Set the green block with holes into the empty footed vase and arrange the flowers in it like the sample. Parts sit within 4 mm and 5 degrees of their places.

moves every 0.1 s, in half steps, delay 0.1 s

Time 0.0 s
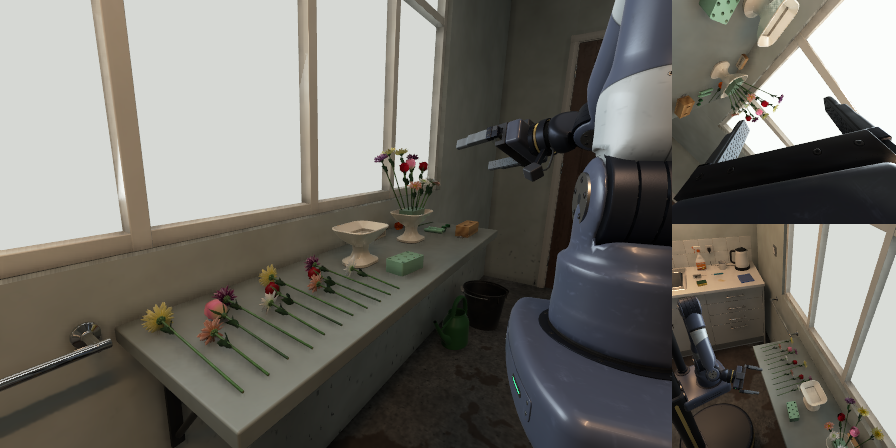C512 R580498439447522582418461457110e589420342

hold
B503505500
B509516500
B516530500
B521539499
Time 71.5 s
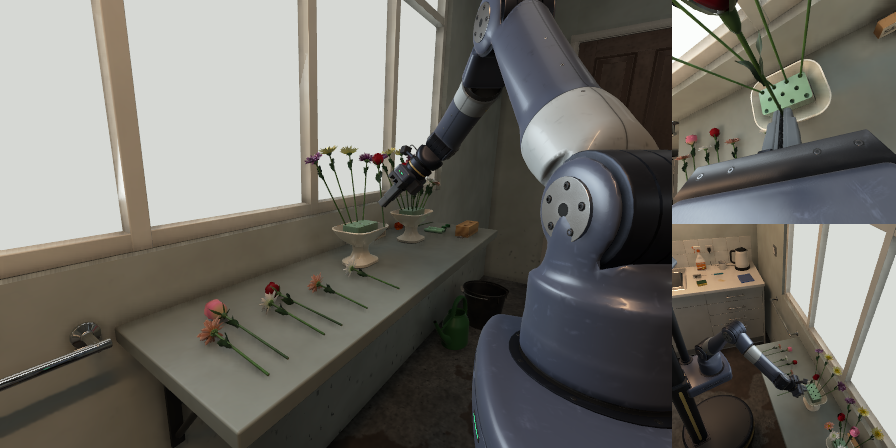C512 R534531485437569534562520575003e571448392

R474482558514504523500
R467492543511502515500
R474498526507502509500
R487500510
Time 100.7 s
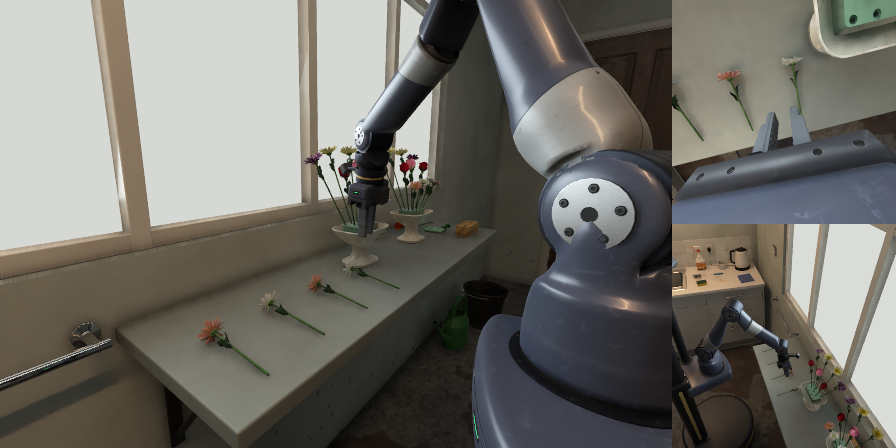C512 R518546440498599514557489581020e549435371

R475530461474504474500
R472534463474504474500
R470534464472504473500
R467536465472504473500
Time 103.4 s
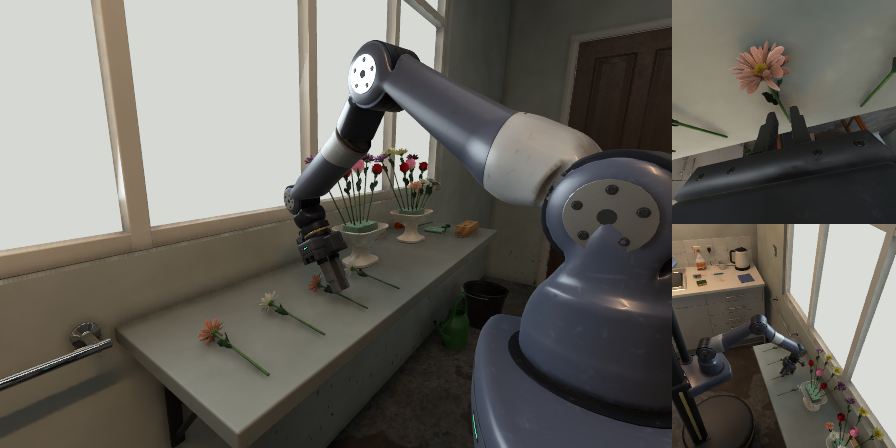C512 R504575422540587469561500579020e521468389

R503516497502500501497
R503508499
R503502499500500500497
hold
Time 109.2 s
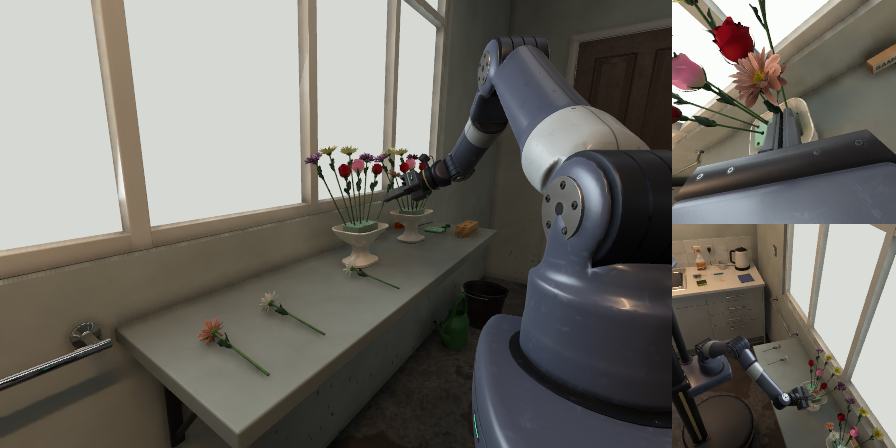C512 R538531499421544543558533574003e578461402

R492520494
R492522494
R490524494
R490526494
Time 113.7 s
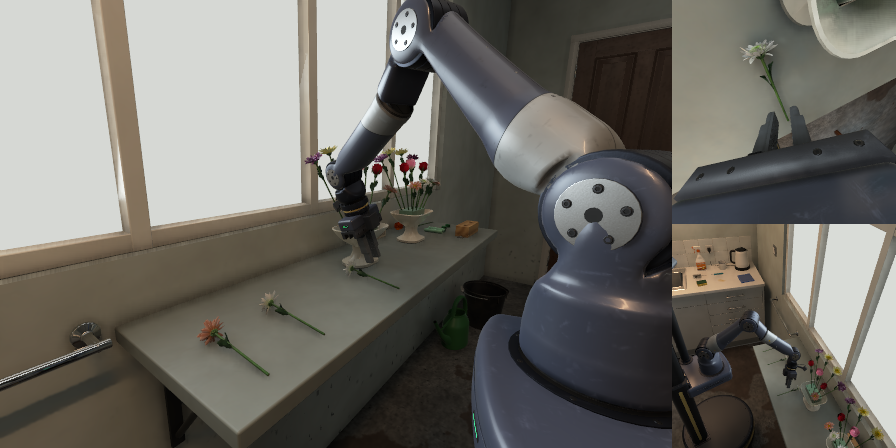C512 R525563447533594507563473573020e537453388

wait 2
R502514501
R504530502
R506542500
R506546500
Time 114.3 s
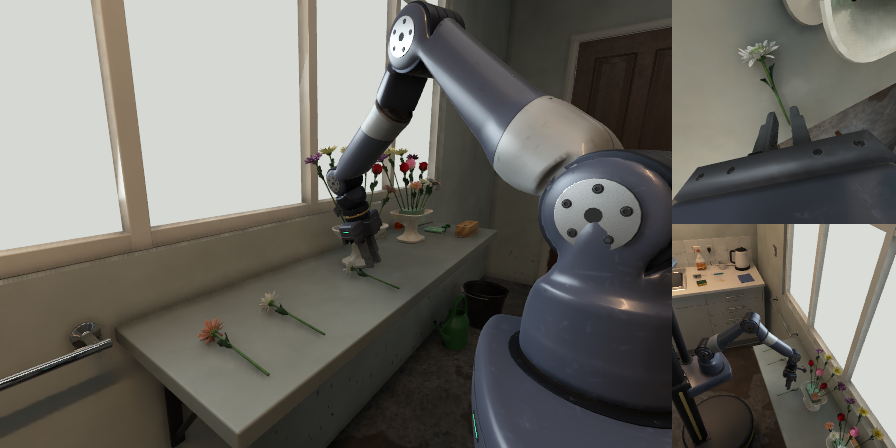C512 R525568448533594507563473573020e536455389

R506542500501498498500
R506530500503498499497
R506520500502500501500
R507516499500500500497
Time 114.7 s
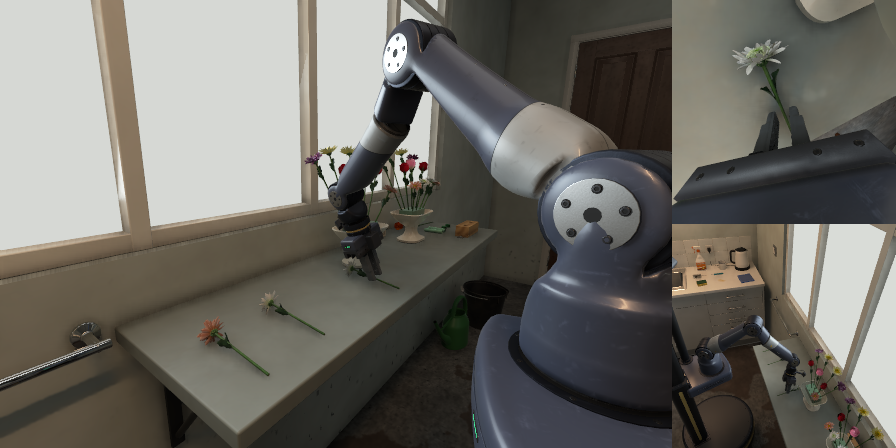C512 R526576448533594508563472573017e535460392

R504508500500500500497
R503502499500500500497
R501498498500500500497
R501498498500500500497
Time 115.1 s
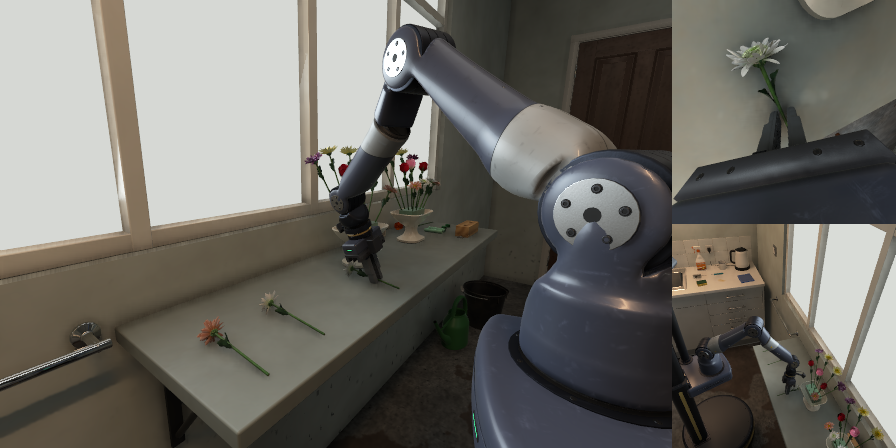C512 R527578448533594507563472573011e535461393

hold
R501498498500500500497
hold
hold
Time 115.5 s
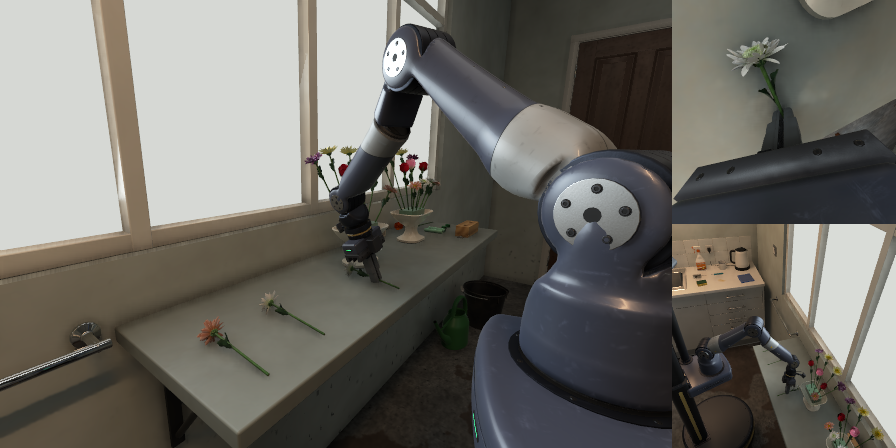C512 R527578448533594507563472573004e535461393

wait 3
R501484498503500508500
R501466498507498514500
R503448499512498522500
R502438501516498528500
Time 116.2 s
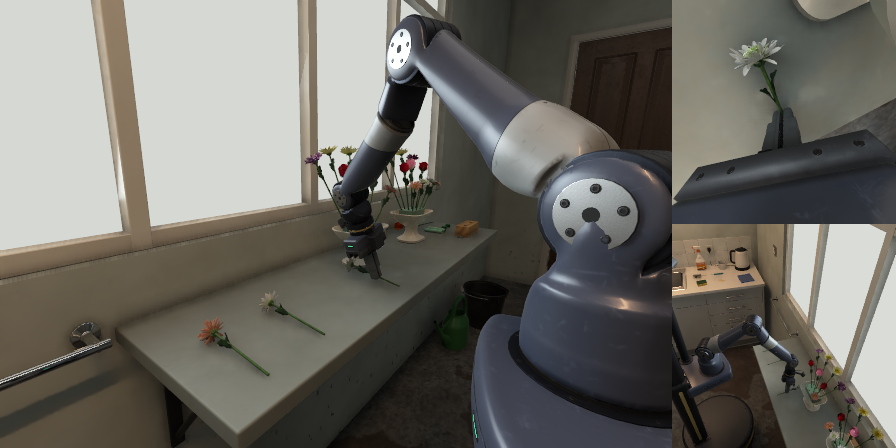C512 R527574448528595510563474573003e537457391

R500434504517496531500
R499436508517496533500
R497438512517496533500
R497442512517496533500
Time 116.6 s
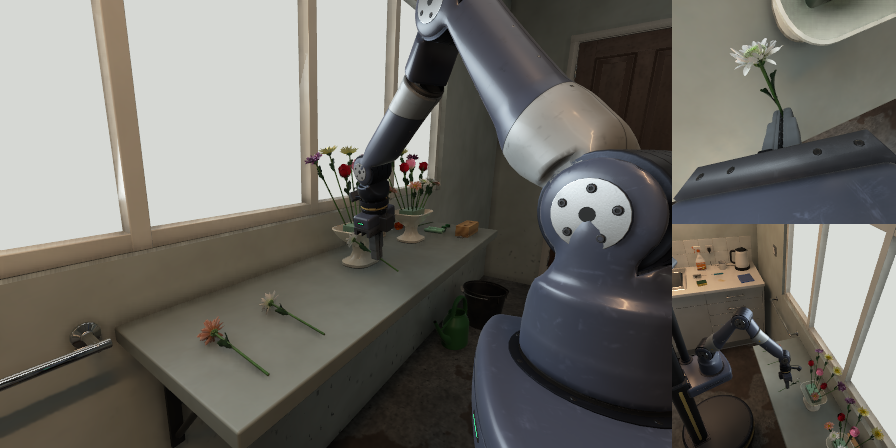C512 R527561449506597522567479571003e547443382

R497446514517496533500
R499448517516498530500
R501454518515498528500
R502460516513496525500
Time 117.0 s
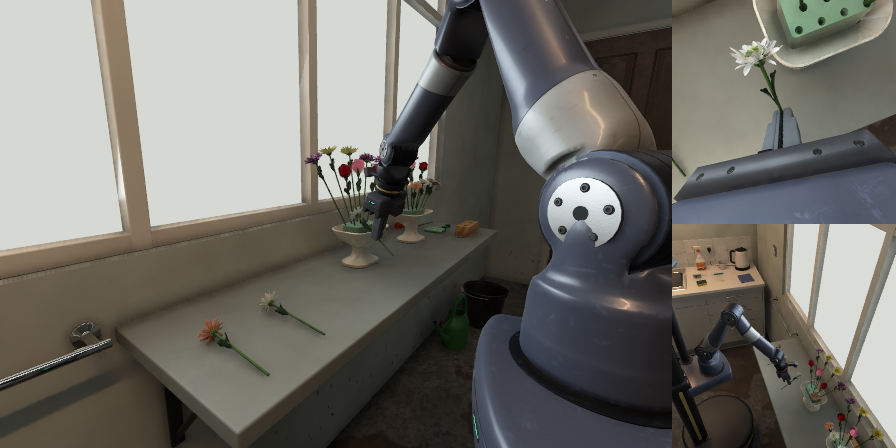C512 R526549453482592534569487571003e555436375

R502466516513496525500
R501470518512498522500
R505472519511498522500
R506474518511498522500
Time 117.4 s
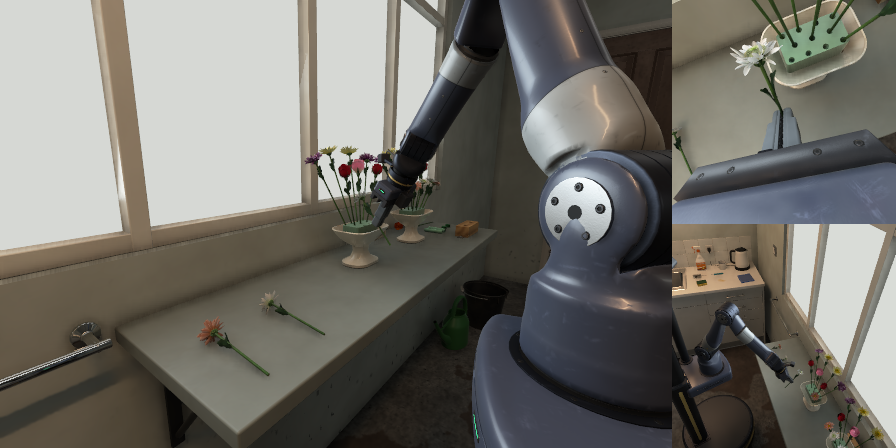C512 R527541457466584543570492571003e560433372

R507476520512498522500
R508476523514498523500
R512476529513496525500
R515476537515496528500
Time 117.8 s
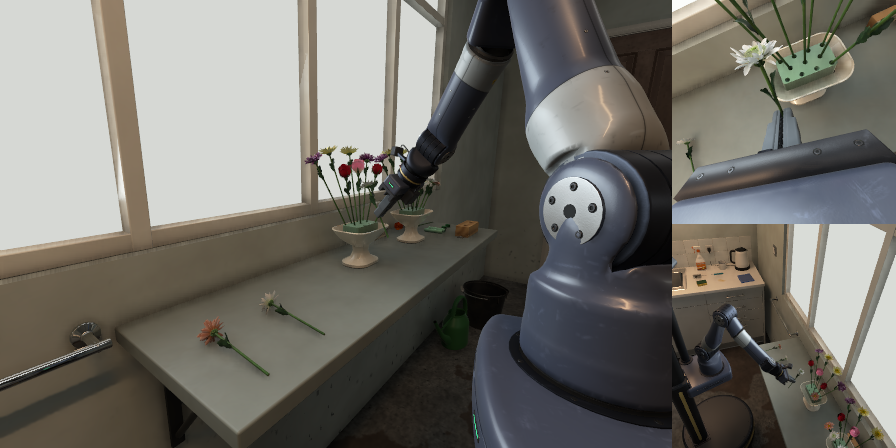C512 R529536461452573549570498572003e565433373

R521478543517496531500
R525480545519498532500
R527480550519498534500
R525484549517496533500
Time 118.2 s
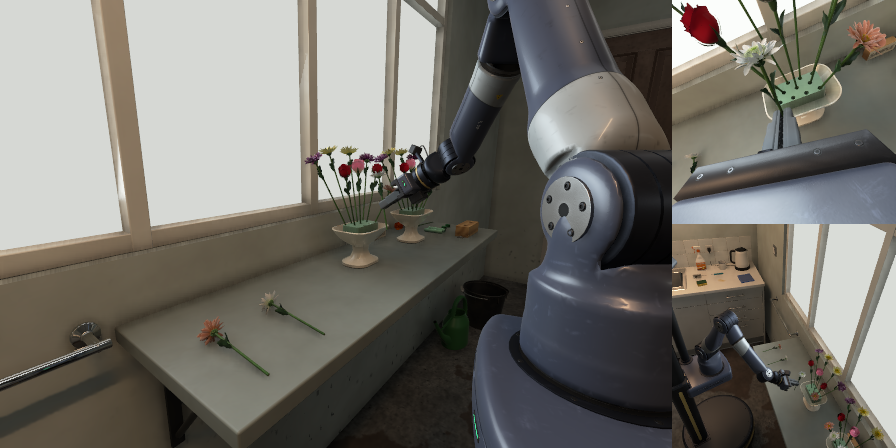C512 R533531470436553556567504574003e571438380

R520486551517496531500
R508488553517498531500
R491492553516498528500
R478496547514498523500
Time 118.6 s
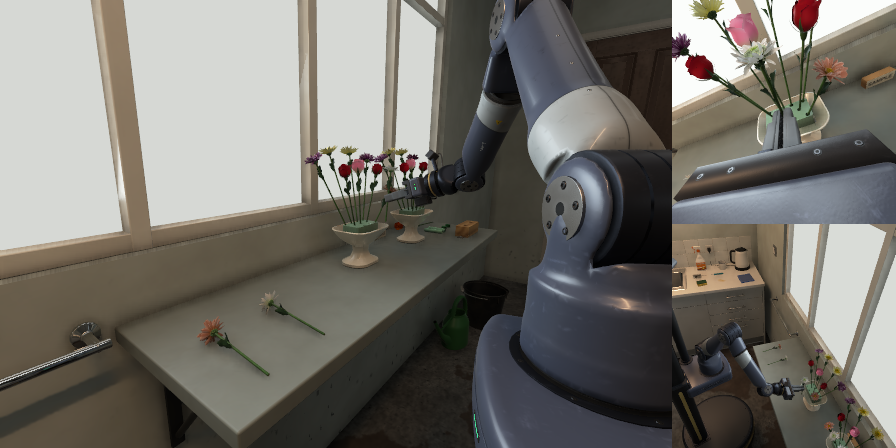C512 R537528482425529559564510576003e576448391

R474498532509498515500
R477500519503500508500
R486500507
R496500500502500501500
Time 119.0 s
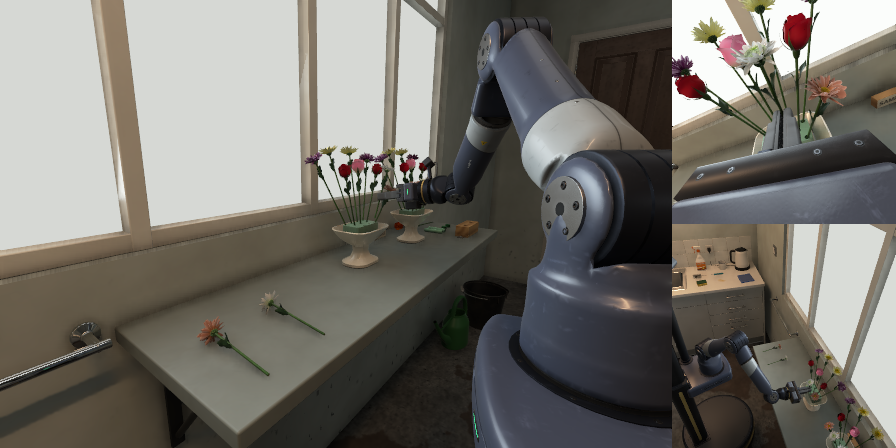C512 R533528490421516559561513578003e575456399

hold
hold
hold
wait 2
R493506497500502500500
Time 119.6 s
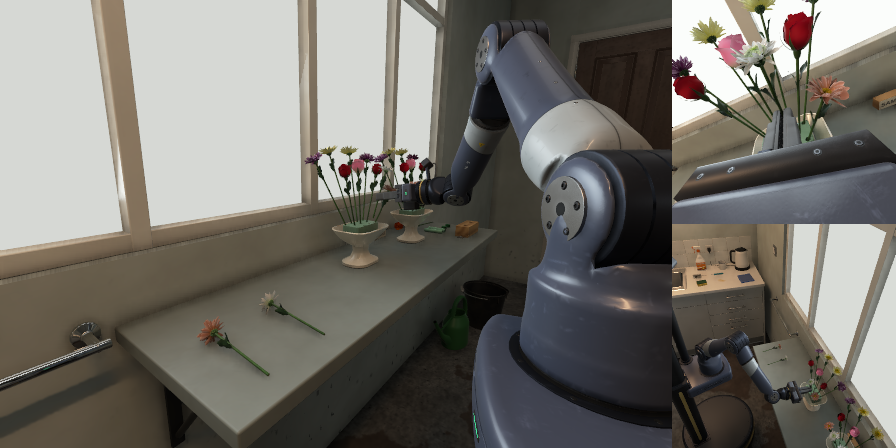C512 R532528490421515560561512578003e575456399

R486514492
R488518493
R493518497
R494518500
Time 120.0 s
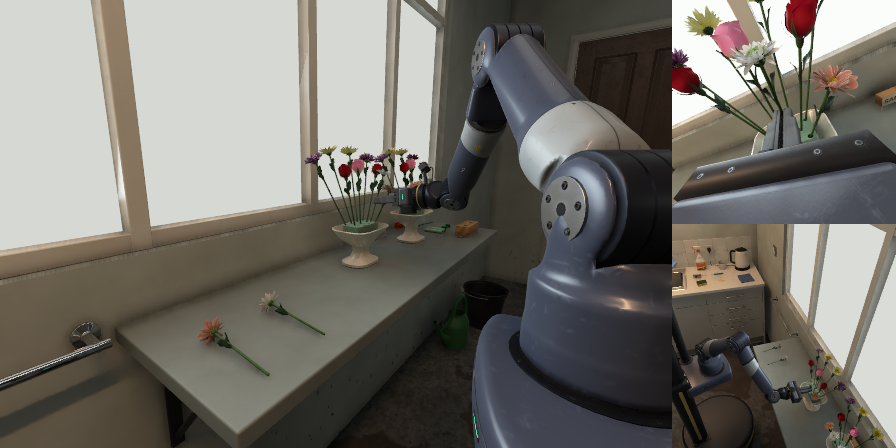C512 R530531489422515560562512578003e574457400

R492522499
R492526499
R494526500
R496522498501500503500
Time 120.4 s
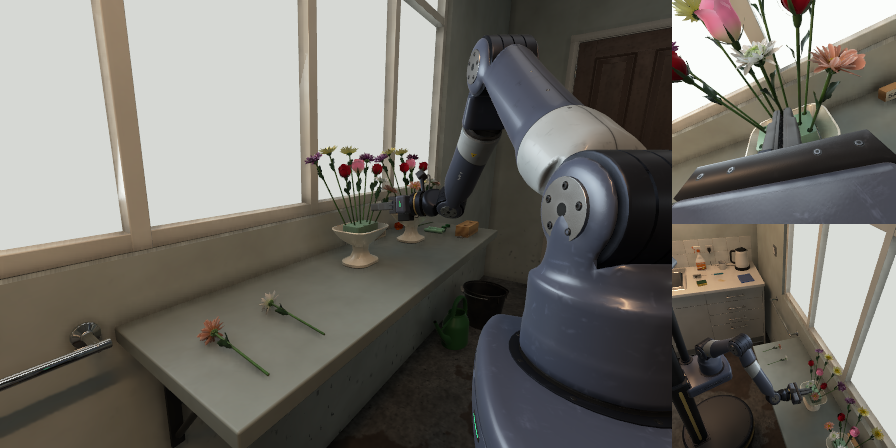C512 R528536490422515560562512578003e573460402

R499516497500502504500
R501510498
hold
hold
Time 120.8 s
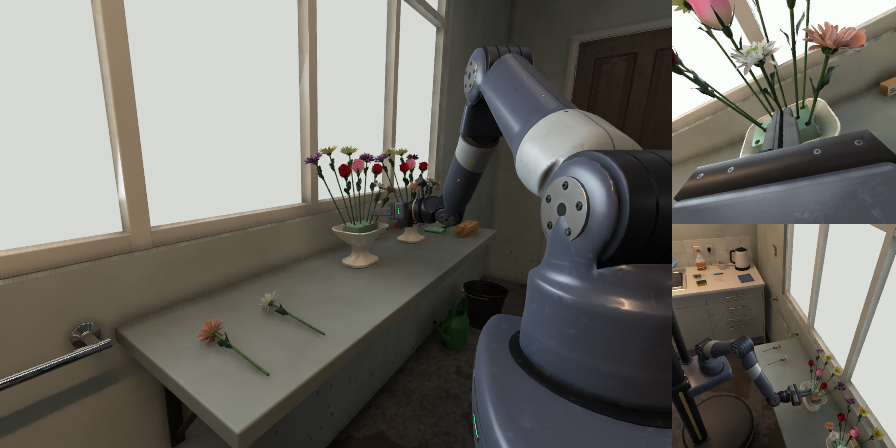C512 R528540490422514561562514577003e573464404

hold
R499498497502500501517
hold
hold
hold
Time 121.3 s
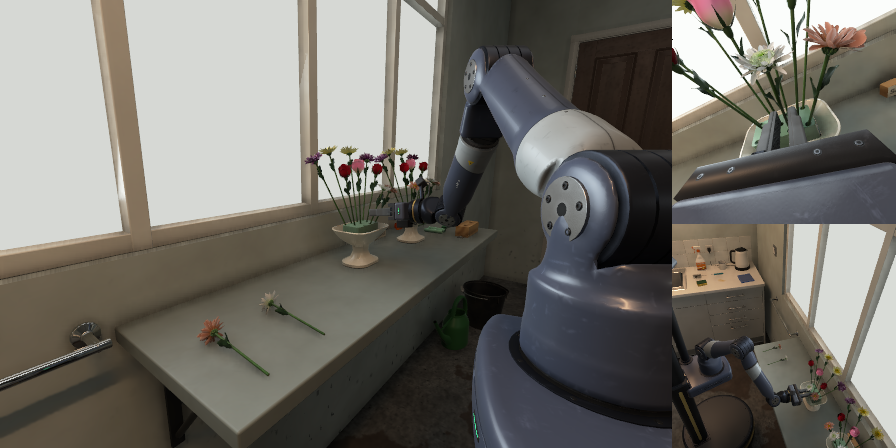C512 R528540490422513561562513577018e573464404

hold
hold
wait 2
R517498485495498496500
R533498468493498491500
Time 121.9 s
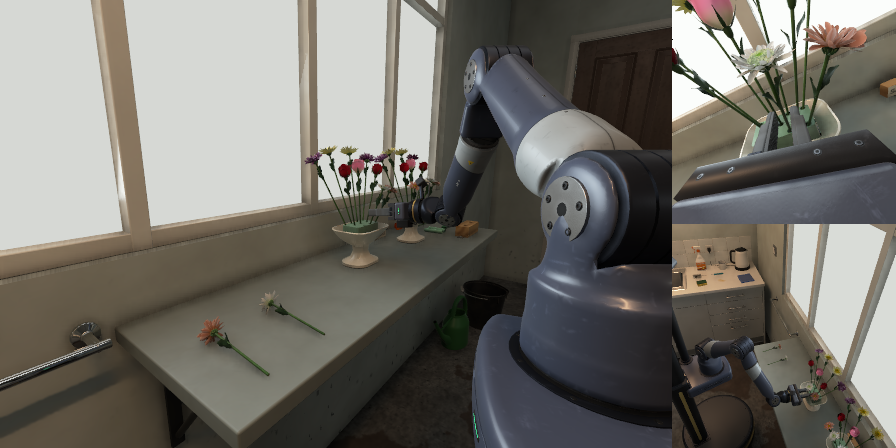C512 R528540490422513561562513577020e573464404

R538496444488498482500
R531498426484496476500
R505500414481496473500
R475504408478496469500
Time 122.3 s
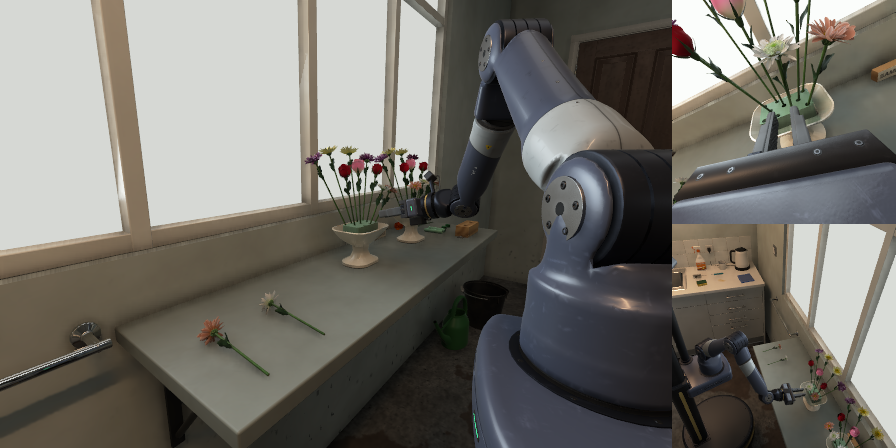C512 R535539479423527558562512577020e577454397

R459504405476496469500
R458504407478496469500
R458502407478496469500
R458502407478496469500
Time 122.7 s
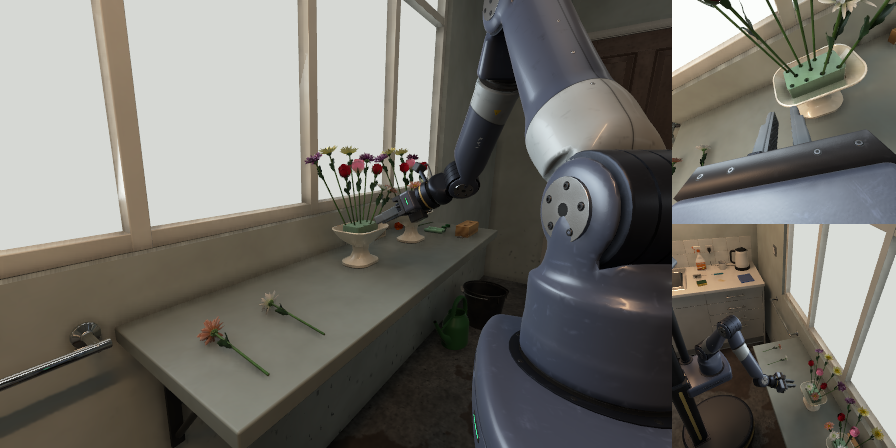C512 R529541459431553549563511577020e570440383

R463504418481496473500
R464506425483498473500
R468506435484498476500
R472504443485498479500
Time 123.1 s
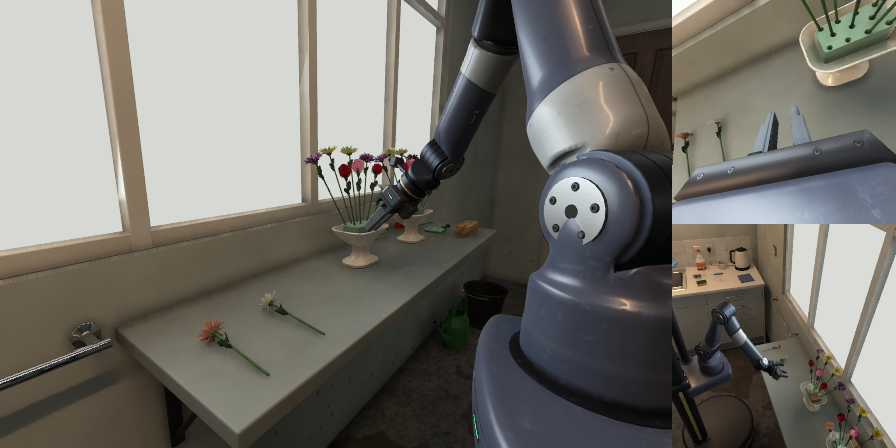C512 R520542441444573539564508576020e563431369

R473506450486498481500
R473506454487498484500
R475506455489498485500
R475506455489498485500
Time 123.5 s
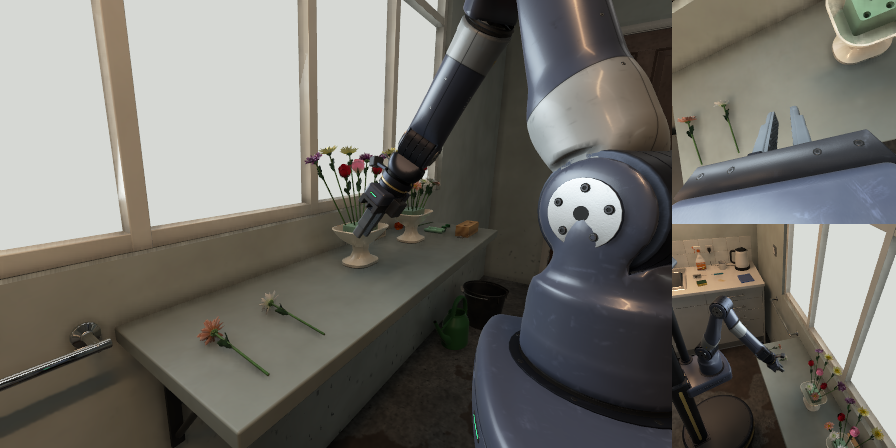C512 R514543429455584530564507577020e558428362

R475506455487498484500
R472508454487498484500
R468510452486498481500
R464512446485498479500
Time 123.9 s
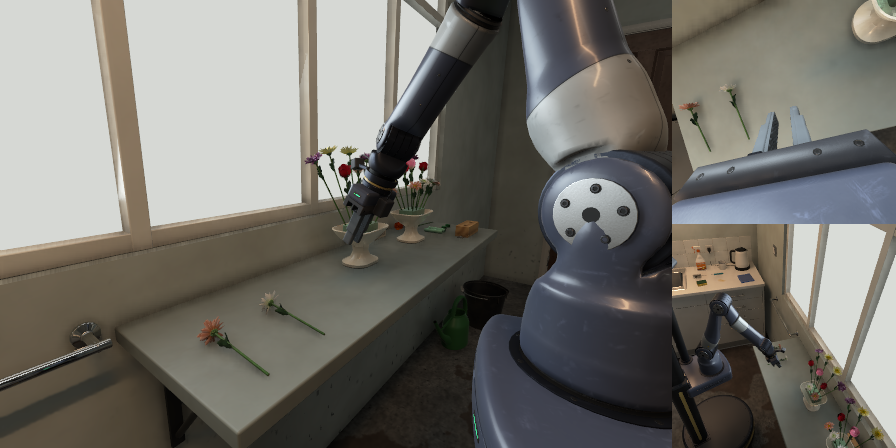C512 R508544419465591522563506577020e554427358

R456514439482498475500
R447518430481498473500
R441522428480498470500
R438524429478498469500
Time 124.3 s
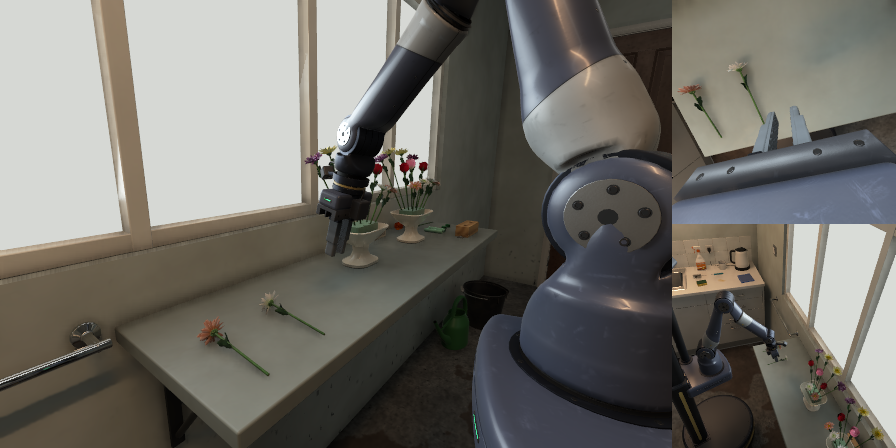C512 R498548406482598510563504578020e546429356

R438526431478498469500
R433528431477498471500
R431528432477498471500
R431528432478498469500
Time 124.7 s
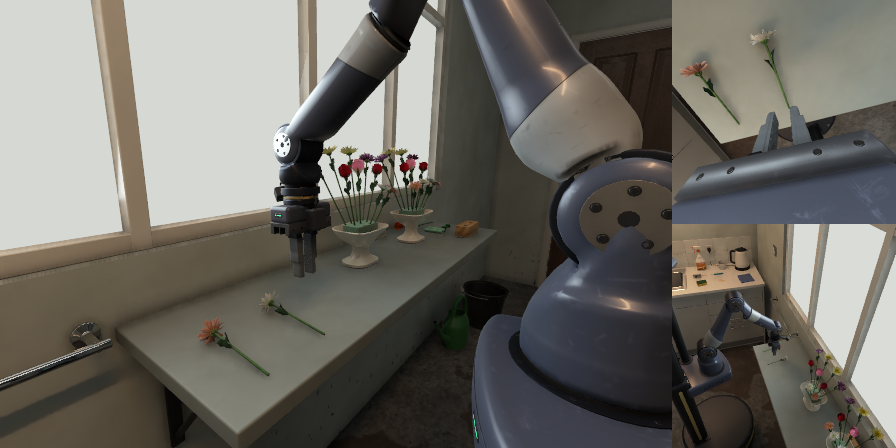C512 R484553391505600493562502578020e529437358

R432528433480498470500
R432528435479498472500
R441522443480498475500
R453518452482498480500
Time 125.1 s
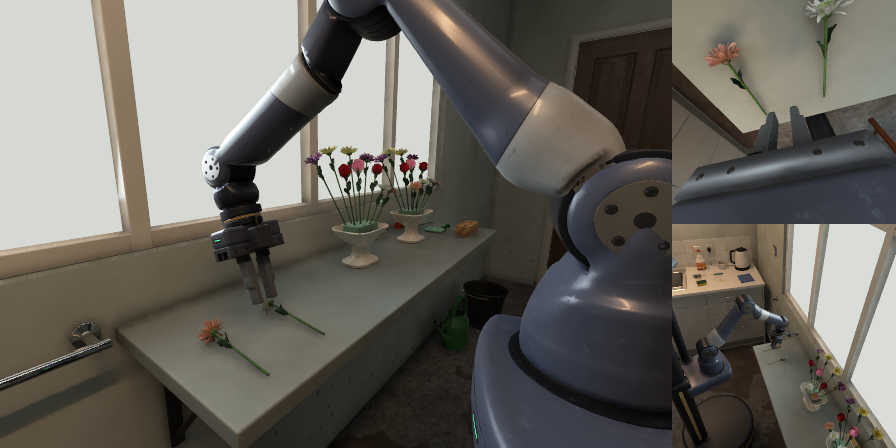C512 R468560376528594478561500579020e510452358

R466512467488498487500
R479508478493500491500
R491502490
hold
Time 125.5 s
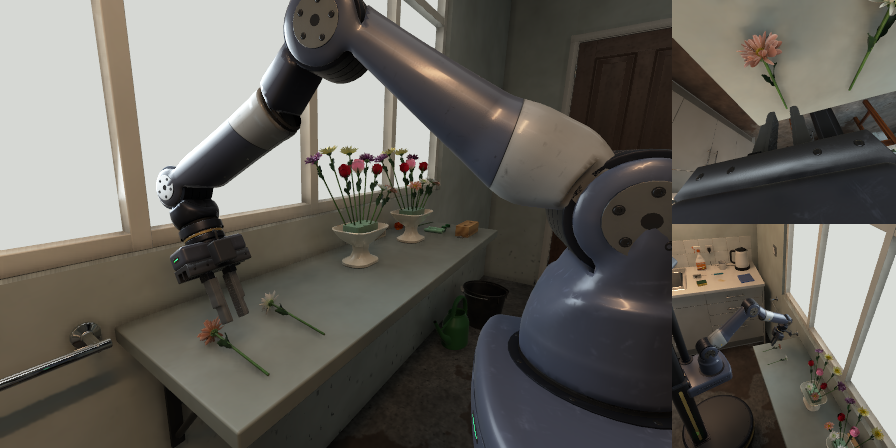C512 R460563368540587470560500580020e500463358

hold
hold
hold
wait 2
R503498503
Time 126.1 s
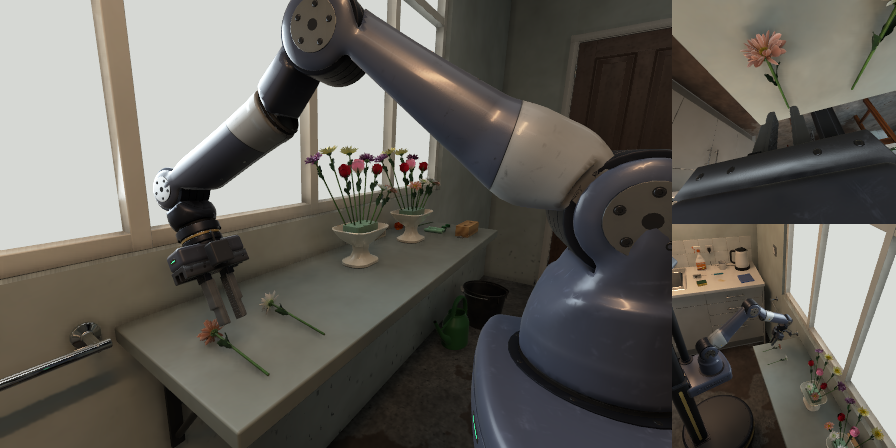C512 R459563368540587470560500580020e499464358

hold
hold
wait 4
R503514497
R507532494
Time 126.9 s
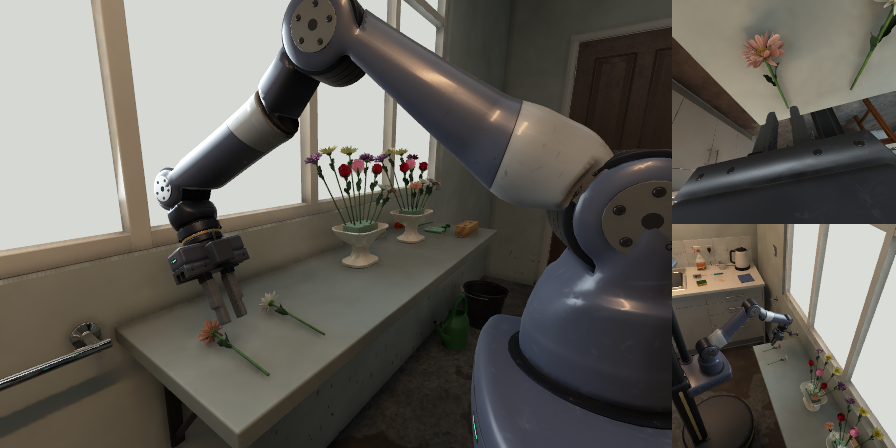C512 R459563368540587470560500580020e500464358

R509542493
R511546494
R509540495
R509530495500500500497
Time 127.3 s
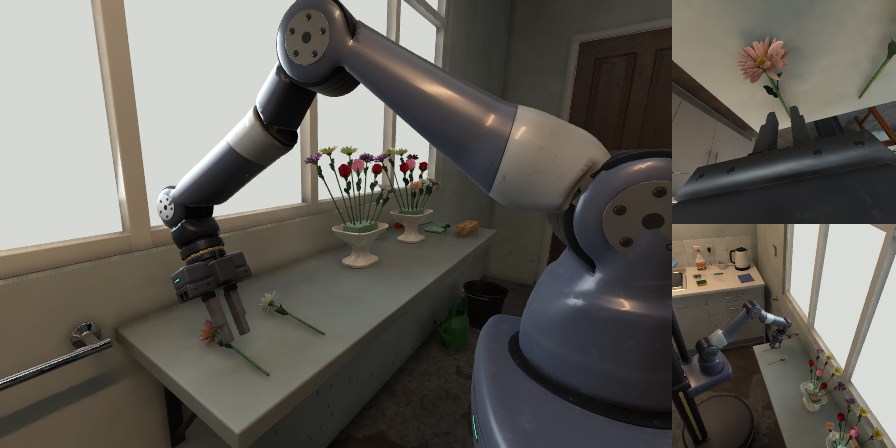C512 R461572367540587470560500580020e497468358

R508520497
R505516498499500502497
R503508499
R503502499500500500497
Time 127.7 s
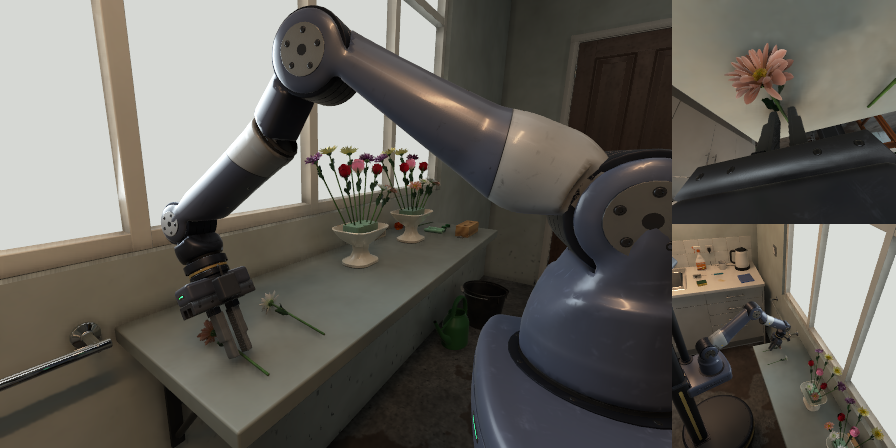C512 R462577366540587470560500580014e496470359

hold
R502498501500500500497
hold
R502498501500500500497
